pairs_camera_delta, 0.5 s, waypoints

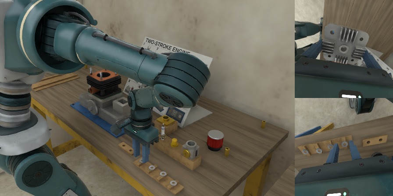R -20 188 885, 0 89 46, -70 -34 63, 31. L -323 -215 1201, 2 90 44, 68 -34 65, 108. Base. Camera 619, 0 -89 -46

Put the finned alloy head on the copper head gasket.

R: position x=-1 y=+0 z=+0 rotation rx=+0.1 ry=+0.2 rz=-0.4 | L: position x=+39 y=-58 z=-64 rotation rx=-0.1 ry=-0.5 rz=-0.3 grip=-10 | base forward=-1 left=+0 turn_left=+0.0
